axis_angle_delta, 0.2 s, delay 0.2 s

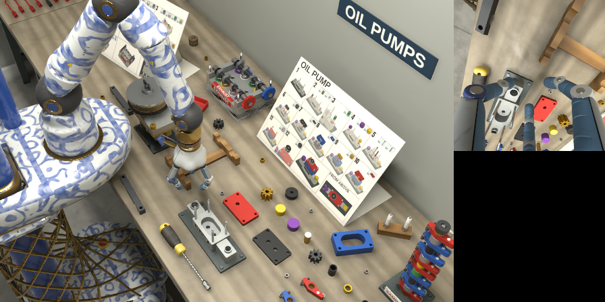R 292 -233 101, -1 1 -100, 100 -5 -1, 56, tips 0 -36 146, 31 18 146, -31 18 147. Base. Camera -125 -1043 1236, 37 56 -74, 84 -55 1

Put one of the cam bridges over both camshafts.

position: 0.0 0.0 0.1; rotation: -0.56 -0.83 0.00 0.5; gripper: 5.6; thumb: 0.0 -0.1 0.0; index: 0.0 0.0 0.0; middle: 0.0 0.0 -0.1
base: -3.7 3.6 0.1
